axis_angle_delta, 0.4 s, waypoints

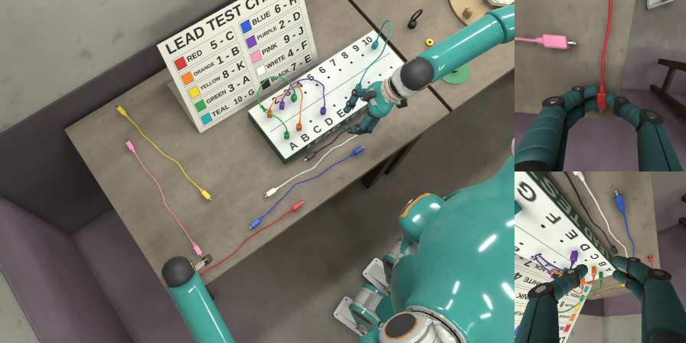R 434 -165 139, 34 36 -87, -72 69 0, 35, tips 0 -27 145, 12 26 147, -12 26 147. L 503 421 20, 6 2 -100, -96 26 -5, 9, tips 0 15 144, 12 -11 146, -12 -11 146. Base. Camera 266 413 1351, 21 -24 -95, -77 -63 0

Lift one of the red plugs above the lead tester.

right position: 0.0 0.0 0.0; gripper: 3.5; thumb: 0.0 0.0 0.0; index: 0.0 0.0 0.0; middle: 0.0 0.0 0.0
left position: -0.4 -1.8 6.1; rotation: -0.97 0.23 0.00 9.9; gripper: 0.0; thumb: 0.0 -0.9 -0.3; index: 0.0 0.7 -0.2; middle: 0.0 0.6 -0.2
base: 0.0 0.0 0.0
